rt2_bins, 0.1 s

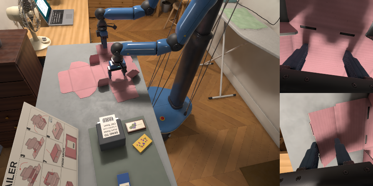R 511 -221 52, -1 10 -99, -8 99 10, 39. L 483 73 16, 1 -13 -99, 100 7 0, 85. Base. Camera 649 909 833, -25 -60 -76, -95 30 7

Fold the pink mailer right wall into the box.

0 127 136 133 128 128 128 148 128 128 128 128 128 128 22 128 128 128
